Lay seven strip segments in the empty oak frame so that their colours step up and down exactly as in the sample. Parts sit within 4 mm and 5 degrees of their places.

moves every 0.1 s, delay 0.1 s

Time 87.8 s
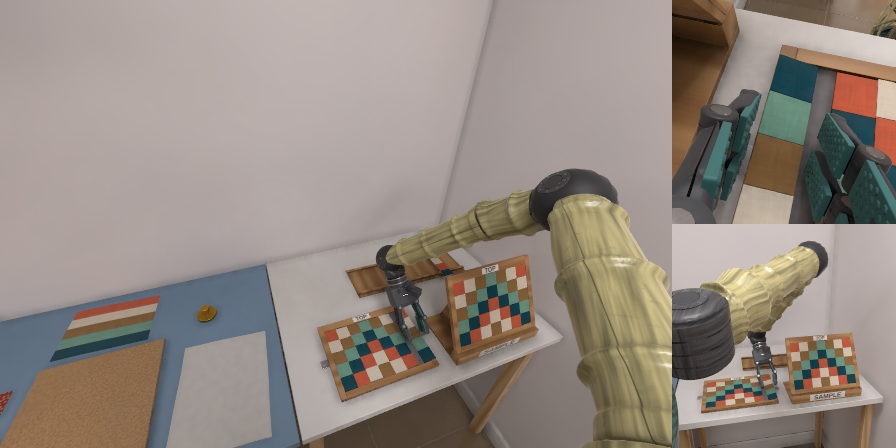C534 R563689386531577444406515468045e605560356

R501499501494500514500
R498500499496500512500
R493500498498500506500
R490500497e501504500
R490500497
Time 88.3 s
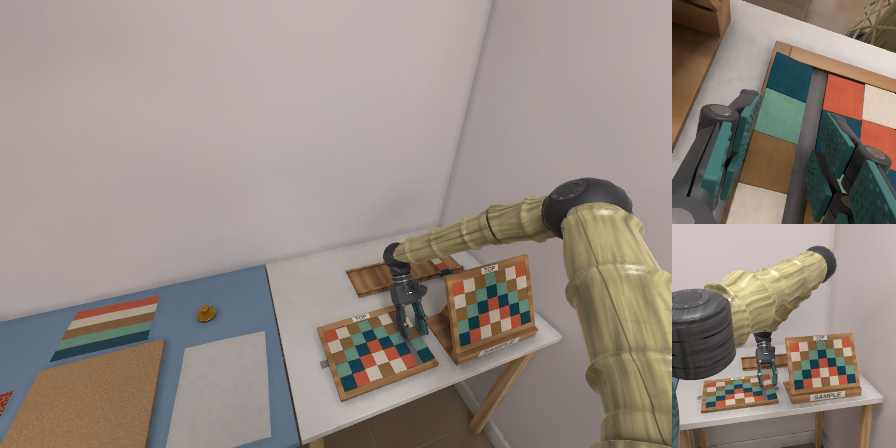C534 R562688386519577439405498467045e610563354

R494500497
R496500498
hold
hold
hold
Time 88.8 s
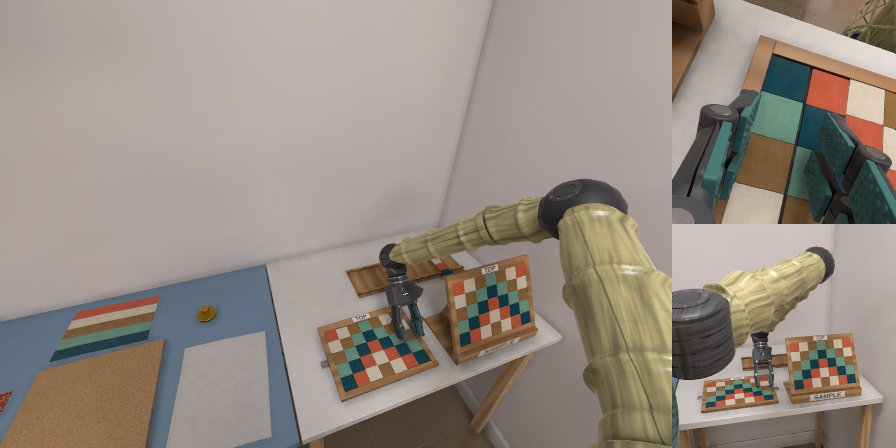C534 R559689385519577439405498467045e610563355

hold
R500486500
R499469501500500500540e507481494
R497449504500500500540e508470491
R496440508500500500540e505466491
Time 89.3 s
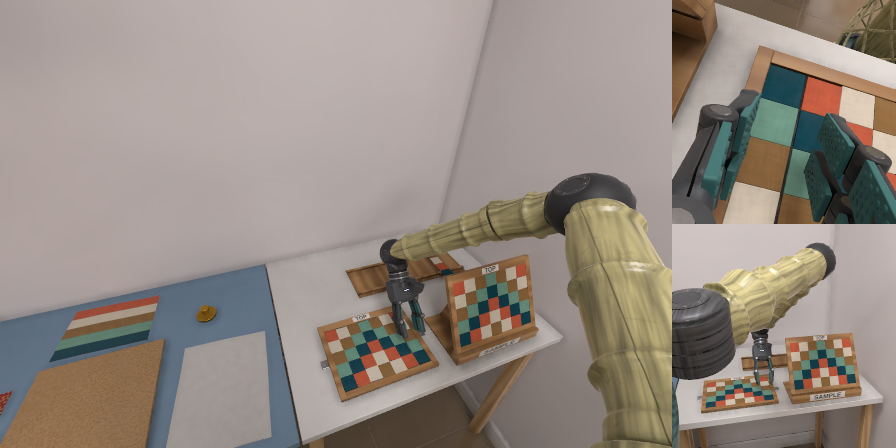C534 R559682385519577439405498467049e611559353

R492446519500500499540e495473496
R490462527500500498523e486487503
R488480530
R490494528500500499500
R493500519
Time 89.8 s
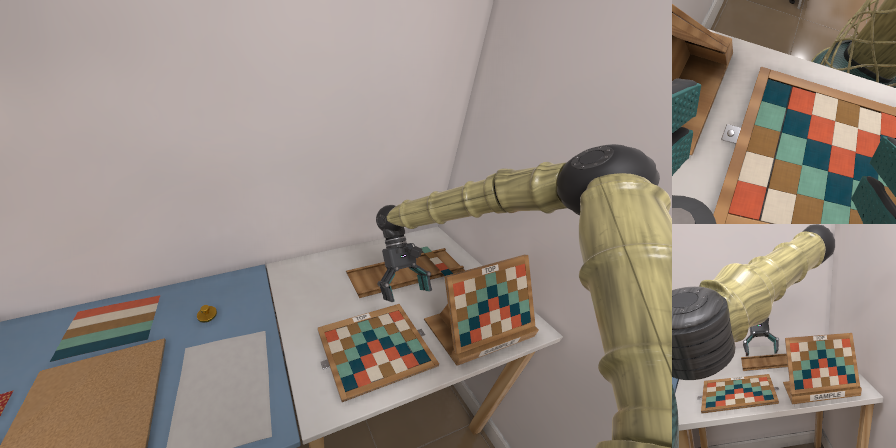C534 R555658396520577440405499468112e608548353

R496500509500500499500
R498500503
hold
hold
hold
